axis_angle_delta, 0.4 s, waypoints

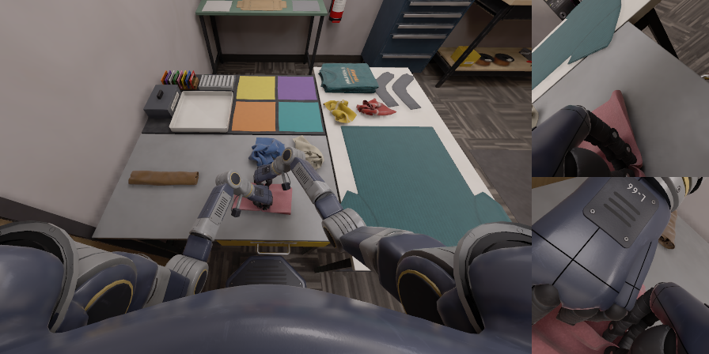R 481 13 777, 0 0 -100, 1 100 0, 0, tips 17 36 125, 26 51 126, 4 51 125, -10 43 56, -22 42 51. L 384 13 776, 1 0 -100, 0 100 0, 0, tips 15 -38 125, 24 -50 125, 8 -50 125, -10 -43 56, -22 -42 51. Base. Head 0 60. Camera 99 0 1529, 50 0 -87, 0 -100 0

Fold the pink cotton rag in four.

right position: -0.1 0.0 1.5; rotation: 0.27 -0.22 0.94 0.5; thumb: 0.1 2.6 -1.0; index: -0.5 -1.2 -0.5; middle: 0.1 -1.0 -0.5; ring: 0.0 0.0 0.0; little: 0.1 -0.1 0.1
left position: -0.1 0.0 1.5; rotation: 0.44 0.84 -0.33 0.5; thumb: 0.3 -2.6 -1.1; index: -0.3 1.0 -0.5; middle: -0.3 1.1 -0.6; ring: 0.0 0.0 0.0; little: 0.0 0.0 0.0
base: 0.0 0.0 0.0
head: 0.1 0.0
